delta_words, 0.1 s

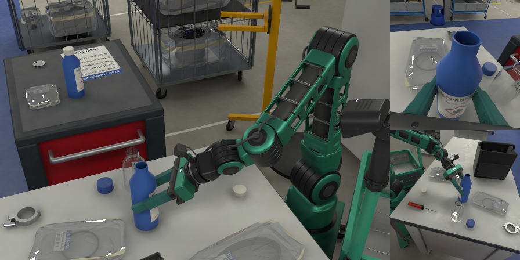R -146 857 883, -81 58 9, 11 0 99, 64. Camera 1951, 0 59 81, 100 0 0

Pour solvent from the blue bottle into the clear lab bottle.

R right 1 up 32 tipaway 0 close 10
